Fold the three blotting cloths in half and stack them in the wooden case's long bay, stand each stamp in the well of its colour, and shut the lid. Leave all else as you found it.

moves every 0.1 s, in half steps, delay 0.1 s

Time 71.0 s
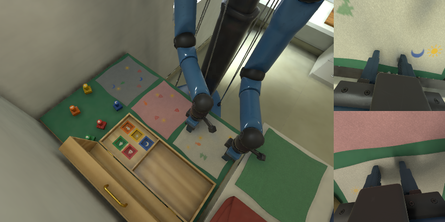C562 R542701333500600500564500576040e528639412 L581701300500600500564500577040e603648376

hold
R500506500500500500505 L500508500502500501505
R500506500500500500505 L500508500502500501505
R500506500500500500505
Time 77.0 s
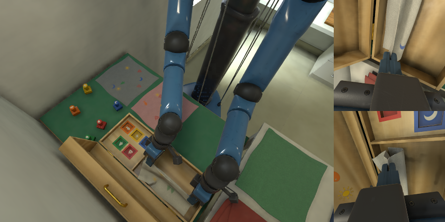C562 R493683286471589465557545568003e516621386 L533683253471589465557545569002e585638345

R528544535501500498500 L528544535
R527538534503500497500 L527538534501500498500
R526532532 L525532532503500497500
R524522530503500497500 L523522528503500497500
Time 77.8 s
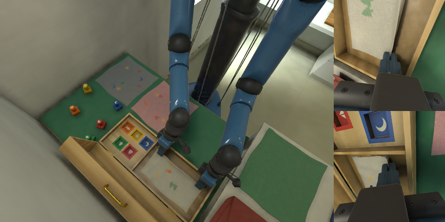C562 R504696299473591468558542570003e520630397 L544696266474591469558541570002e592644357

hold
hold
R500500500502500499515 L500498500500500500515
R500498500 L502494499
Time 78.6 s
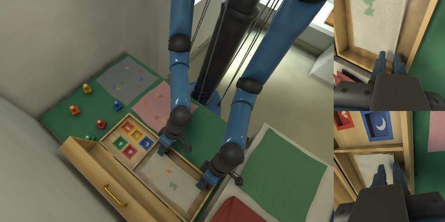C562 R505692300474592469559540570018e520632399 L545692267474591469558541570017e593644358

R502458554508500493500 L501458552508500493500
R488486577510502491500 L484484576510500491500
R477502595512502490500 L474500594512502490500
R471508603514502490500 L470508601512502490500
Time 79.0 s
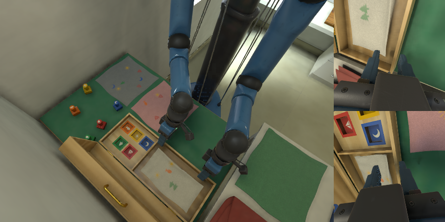C562 R506683312479594474561533572040e520637407 L546683278479594474560534573039e594646363

R470510607514502490500 L469510604514502490500
R471512605514502490500 L468510602514502490500
R471512605514502491500 L470512601514502490500
R471512605514502491500 L468512602514502490500
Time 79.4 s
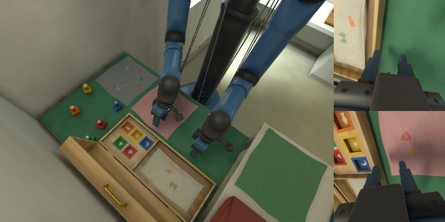C562 R500685335486598483564522574040e517644422 L539685301486598483563522574039e595647372

R472512607514502490500 L468510602512502490500
R472512607514502490500 L469510604512502492500
R471510605512502490500 L469510604514502491500
R472510601512502490500 L470510599514502490500
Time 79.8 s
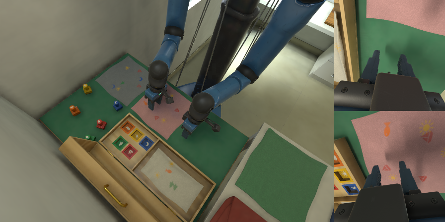C562 R494687358494599492566510575040e517648438 L533687323493599491566511575039e597648378

R476510585512502492500 L475508583512502492500
R482508564509502495500 L481506562509502495500
R492504534 L489504533
L497502509504500499500
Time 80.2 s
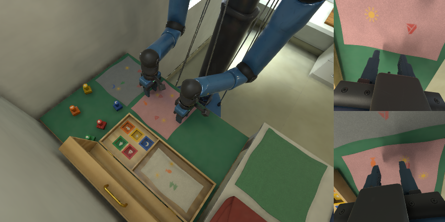C562 R489689376500600499567501574040e519649449 L528689341500600499567501574039e596648379

R500500500502500499500
L500500500
R500502500 L500504500
R500520500 L501520502
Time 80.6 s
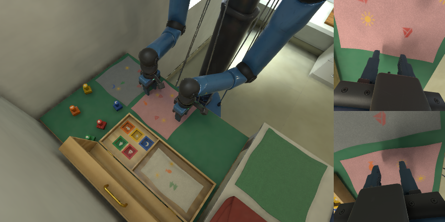C562 R489689378500600500567500574040e520649449 L527689343500600500567500574039e596648379

R500540500 L503538503
R500546500 L502546501
R500542500501498502500 L502544501
R500532500 L502532499499498502500
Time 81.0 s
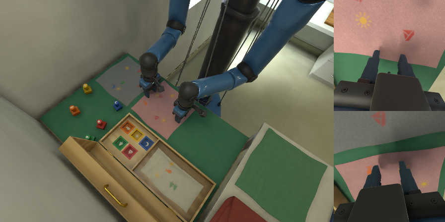C562 R489696378500600500567499574040e520649450 L528697343500600500567499574039e597648380

R502520499500500500500 L500520500
R501510502 L500508500500500500500
hold
hold
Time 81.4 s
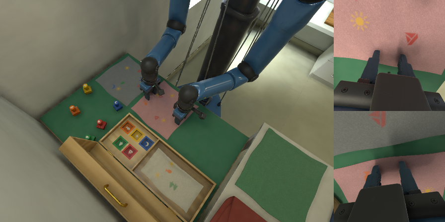C562 R489701378500600500567500575040e520649450 L528701343500600500566500575039e598648380

R501504502502500499495 L501506502500500500495
hold
hold
hold
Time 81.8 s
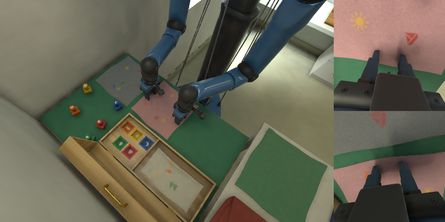C562 R489701377499600501567500575040e520649450 L528701343500600500566500575038e598648380

L500506500500500500495
R500504500499500498495
L499506498500500500495
R501504502500500500495
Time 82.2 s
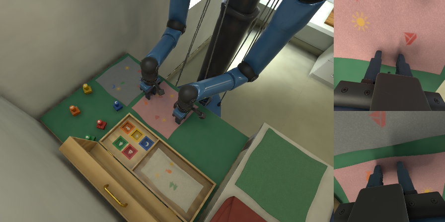C562 R489701378500600500567500575032e520649450 L528701343500600500566500575032e598648380

L500506500501500502495
R500504500502500499495
L500506500500500500495
R500504500499500498495
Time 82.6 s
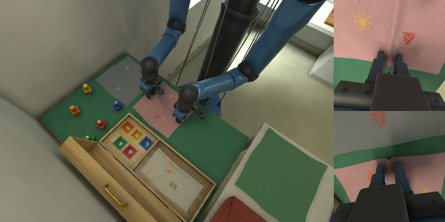C562 R489701378500600501567500575023e520649451 L528701343499600500566501575024e599648381

L499506498500500500495
R500504500500500500495
L499506498500500500495
R500504500502500499495
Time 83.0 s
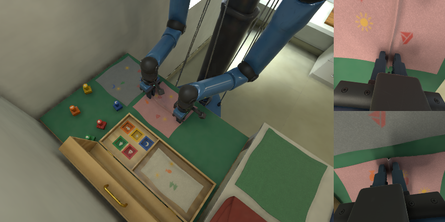C562 R489701378500600500567500575015e520649451 L528701343500600500566500575017e598648381

L499506498500500500496
R500504500500500500497
L499506498500500500497
R501504502499500498497
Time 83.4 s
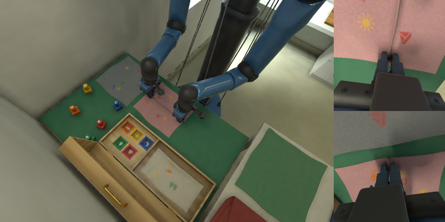C562 R489701378499600501567500575007e520649450 L528701343500600500566500575011e598648380

L500506500501502502497
hold
L500506500502500499500
R500504500500500500497
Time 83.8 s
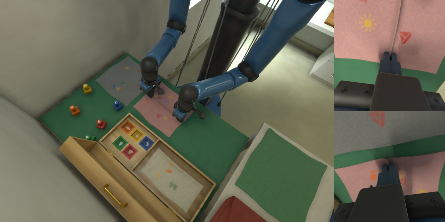C562 R489701378500600500567500575003e520649451 L528701343499600500567501575003e599648381

L500506500500500500500
hold
R500504500500500500505
R500502500 L500504500
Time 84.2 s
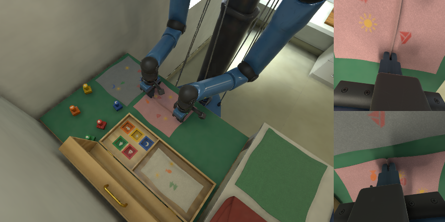C562 R489701378500600500567500575002e520649451 L528701343500600500566500575003e598648380

R500488500 L500488500
R499468498 L500470500
R499448498499500502500 L501448498499500502500
R501434496495500506500 L503434495494500506500
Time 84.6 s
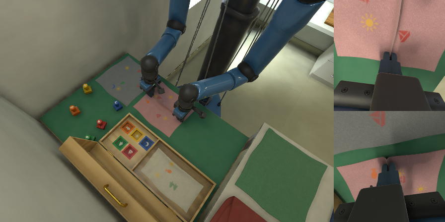C562 R489698377500600500567500575003e520649451 L528698343500600500566500575002e598648380

R505426490486500510500 L506426492486500510500
R508424485480500517500 L509424487480500517500
R511424480477500522500 L511424480477500520500
R512428471477500522500 L514428471475498520500
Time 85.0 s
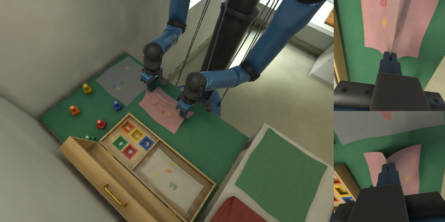C562 R490682375492599491566512574003e521649452 L529682341491599491566513574002e601649382

R520444450482498516500 L522444449480498517500
R530462428486498510500 L533460429487500512500
R538472411490498507500 L538472413490498507500
R541478402492498507500 L542478406491498505500
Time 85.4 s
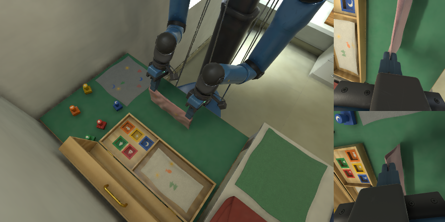C562 R495669365479595477563531571003e520649449 L534669331478595477563532571002e606649385

R543480401492498507500 L544480405492498507500
R542478404491498505500 L546480404492498507500
R542478406491498505500 L547478406491498505500
R542478406492498507500 L544478405491498505500
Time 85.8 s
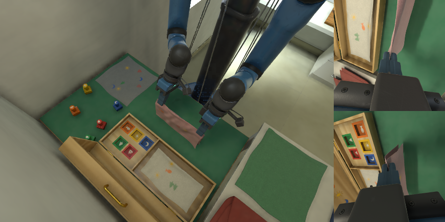C562 R503665343475592471560538570003e520646431 L543665310474592471560539570002e603649381

R538480405494498506500 L540480406491498505500
R531482405493498504500 L533482408493498504500
R516484407493498504500 L516484409495498504500
R496488413495500504500 L498486413495498504500
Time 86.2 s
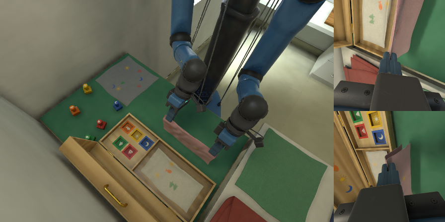C562 R512660322471590466557544569003e523641414 L552660289471589466557545568002e599648372

R475492418496500501500 L477490419
R457496421 L460496422
R444500425 L446498425498500501500
R435502426 L439500424
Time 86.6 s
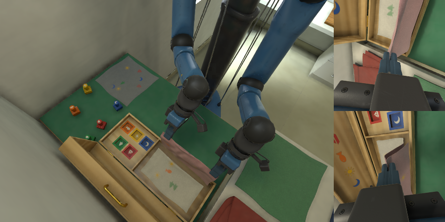C562 R508658303469588464557547568003e523632400 L548658270469588464556547568002e593644357

R435502426 L439500424
R435502426 L438500427
R437504429 L441502430
R443508436 L445508437
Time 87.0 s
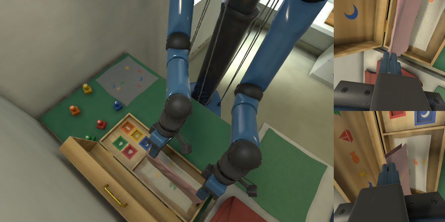C562 R494659286469588465557547568003e517621386 L534659253469588464556548568002e585636342

R459526456 L459524456
R476544476 L478542477
R491552497 L494552495
R503552510 L505552509
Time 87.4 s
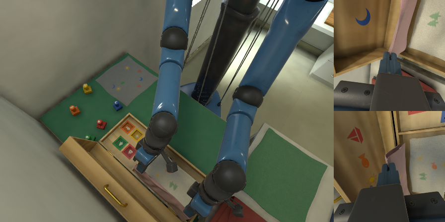C562 R485664276470588464556547568003e512609376 L525664243469588464556547568002e579630334

R513552523 L515548523499500498500
R523548533502500499500 L525546532501498498500
R526544536503500497500 L528544535
R528544535 L530544535502500499500
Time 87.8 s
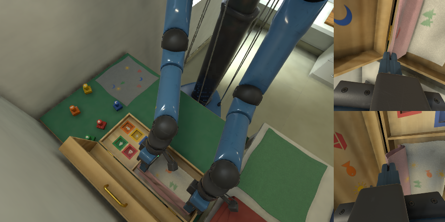C562 R488675280470589465557547568003e514613380 L528675247470588464556547568002e582633339

R528544537503500497500 L530544535503500497500
R528544537 L528544535503500497500
R528544535502500499500 L528544535
R528544535502500499500 L528542535502500499500
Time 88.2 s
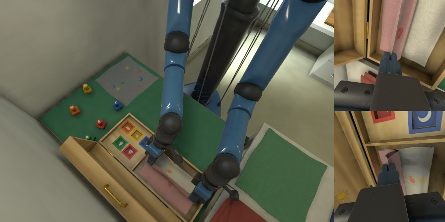C562 R494685288472590466557544569003e516621387 L535685255472590466557545569002e586639347

R527538534503500497500 L527538534503500497500
R526530532503500497500 L526532532503500497500
R524522530503500497500 L523522528503500497500
R520514525 L521514527
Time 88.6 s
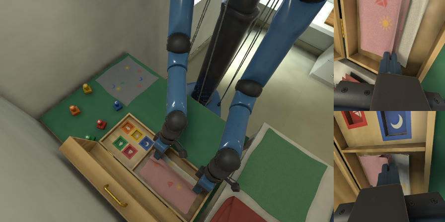C562 R500694295473591468558542570003e519627393 L541693262473591467558542570002e590642354

R513508515502500499500 L513506515
hold
L500500500
hold
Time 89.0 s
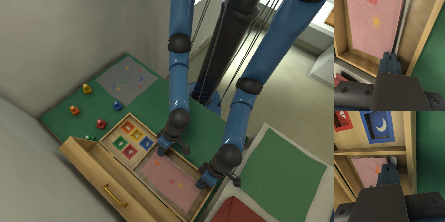C562 R503696299474591469558541570003e520630396 L544695265474591468558541570002e592644357

hold
hold
R502496501500500500515 L501498502502500499515
R505490503498500499500 L502494501
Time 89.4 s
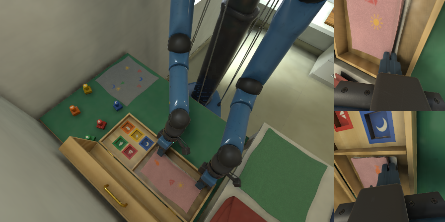C562 R503696299474592469558540570003e520629396 L544695266474591468558541570002e592644357

R510476512 L507480508
R514462519500498500500 L514462517
R516446524504498499500 L518446524503500497500
R512438532505500496525 L514438531506500494522
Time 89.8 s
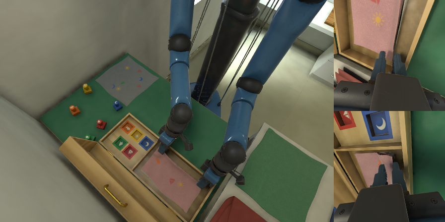C562 R506689301475592469558540571018e521632399 L546690268474592469558540571017e593644358

R492458550506502494500 L490456549506500494500
R467484569508502493500 L465482569507500496500
R448500583509500495500 L449498585506502494500
R444504590507500496500 L442502591506502494500
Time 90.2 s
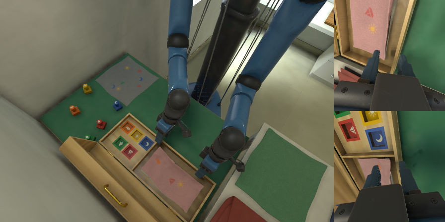C562 R502682314478594473560534572040e519637407 L542682280478594474560534573039e593645363

R443506593506502494500 L442506591509500495500
R443508593508502493500 L442506591509500495500
R442508591509500495500 L442506591506502494500
R442508591507500496500 L442506589507502496500
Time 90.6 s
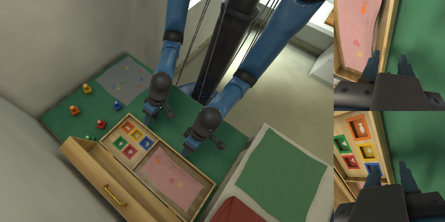C562 R490683334483596478562528573040e515644422 L529683301482596479562528574039e592647370

R442508591507502496500 L442508591509500495500
R442508591509502495500 L442506591509500495500
R442508591508500493500 L442506589507502496500
R444508590506500494500 L442506591507502496500
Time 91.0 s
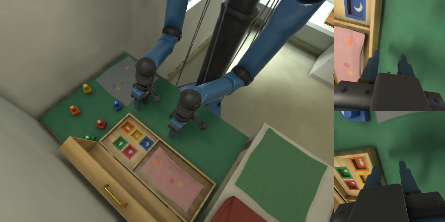C562 R477685354487598483563521574040e514647435 L517685321486598483563521575039e590647373

R444506590507502496500 L442506591509502495500
R442506591509502495500 L442504589508500493500
R442506591509500495500 L442504589507500496500
R443508593507500496500 L442506589507502496500
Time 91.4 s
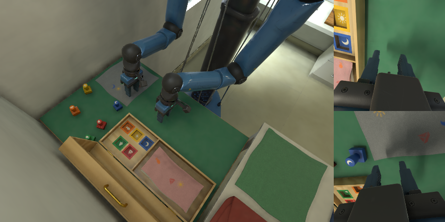C562 R465686375491599488564515575040e515648444 L504686341491599488564515575039e583646375

R444506590507502496500 L442506591509502495500
R442506591509502495500 L442504591509502495500
R442506591509500495500 L442504589507500496500
R442508591509500495500 L442504589507500496500
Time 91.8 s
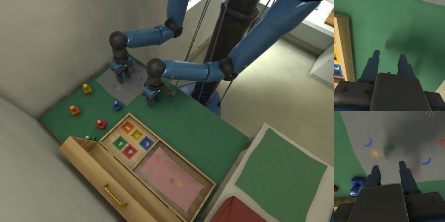C562 R453687395495600493565508575040e516648447 L492687361495600494565508575039e574643378

R442508591507502496500 L442504591509502495500
R443506588507502496500 L443504588509502495500
R451504573508500498500 L453504573507500496500
R464502555506500498500 L466502552
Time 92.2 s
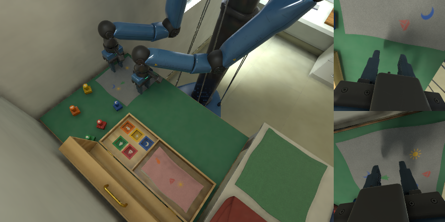C562 R441689414499600498566502575040e513648448 L479688381499600499566501575039e561637382

R482502529 L482500529502500499500
R494500508
hold
hold
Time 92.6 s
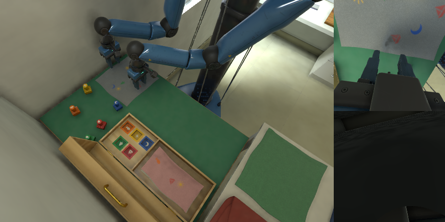C562 R438689420500600499566501575040e511648448 L476689386500600500566500575039e556634385

hold
hold
hold
hold
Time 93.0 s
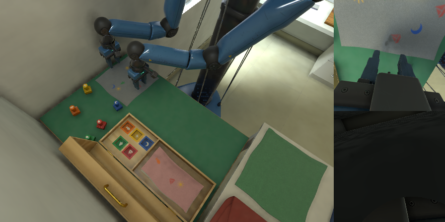C562 R437689420500600499566500575040e511648448 L476689386500600500566500575039e556634385

R500498500
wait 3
R500522500502500499500 L499522502
R499542498 L497544505500498500500
R499548498500498500500 L497548505
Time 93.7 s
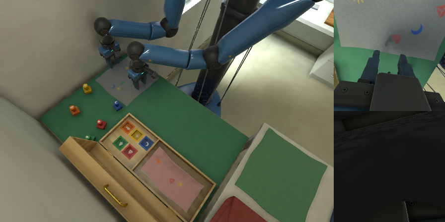C562 R437691420500600500566500575040e511648448 L476691386500600500566500575039e556634385

R499542498500498500500 L497544505
R500532500 L499534502
R500520500 L500520500
R502510499 L500508500
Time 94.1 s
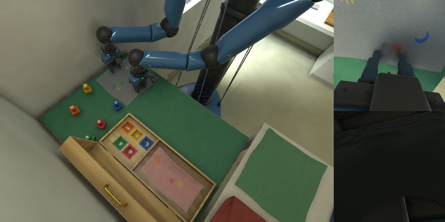C562 R437700419500600500565499576040e511648448 L475700387500600500565500576039e555634385

hold
L500506500
R502506499499500498495 L500506500500500500495
hold
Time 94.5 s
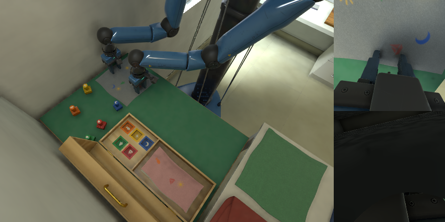C562 R437701420500600500565500576040e511648448 L475701387500600500565500576039e554633385

hold
R500506500500500500495 L500506500500500500495
hold
R500506500499500498495 L499506498500500500495
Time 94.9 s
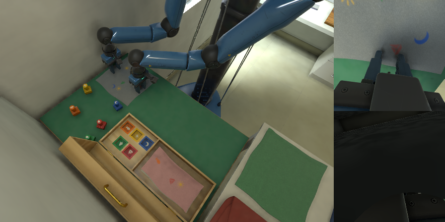C562 R437701420500600500565500576033e512648448 L475701387500600500565500576032e554634385

hold
R500506500500500500495 L499506498500500500495
hold
R500506500502500499495 L502506499500500500495
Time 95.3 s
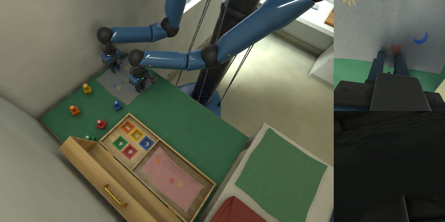C562 R437701420500600500565500576025e512648448 L475701387500600500565500576024e554634385

hold
R500506500499500498495 L499506498500500500495
hold
R501506502500500500495 L501506498500500500495
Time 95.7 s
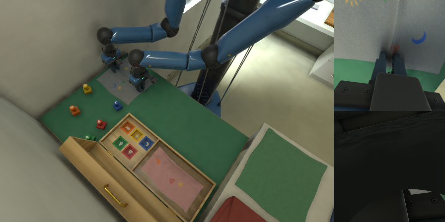C562 R437701419500600500565500576018e511648448 L475701387500600500565500576016e554634385

hold
R500506500499500498496 L502506499500500500496
hold
R500506500502500499497 L499506498500500500497
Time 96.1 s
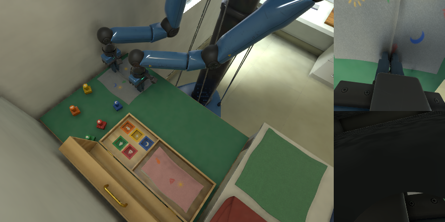C562 R437701420500600500565500576011e511648448 L475701387500600500565500576007e555634385

hold
R500506500500500500497
hold
L501506498500500500497
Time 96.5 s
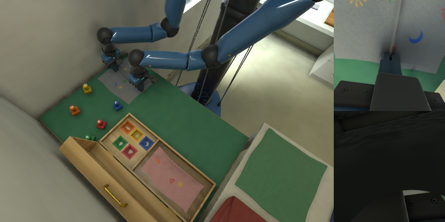C562 R437701420500600501565500576002e511648448 L475701387500600500565500576003e555634385

hold
hold
R500488500 L499490498499500498505
R502470499 L501470498
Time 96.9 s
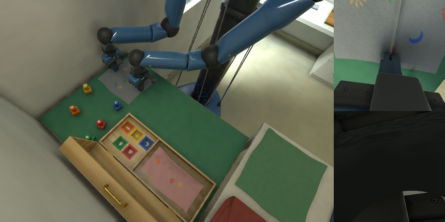C562 R437701420500600500565500576002e512648448 L475701387499600500565500576002e555634385

R503450495498500501500 L503450497498500501500
R508436491497500503500 L508436491497500503500
R518426478490500507500 L518428478490500509500
R529424464483500514500 L529424464485500513500
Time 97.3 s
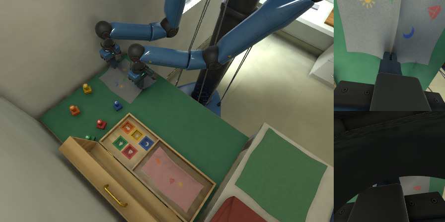C562 R438691418499600499565501576002e512648448 L476691386499600499565502576002e557635385

R537428455482500516500 L538428455481500514500
R540434448481500514500 L542434447481498514500
R547448435483500514500 L550448437481498514500
R554462425485500513500 L557462426483500512500
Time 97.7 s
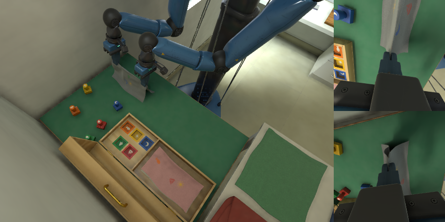C562 R445675409488598486564518575002e518649450 L483675377487598487563518575002e567641384

R561472421485498511500 L561472419484500509500
R563478418486498509500 L563478418486500509500
R563482418490500507500 L565482417490498507500
R564484416492500507500 L565484417492498507500
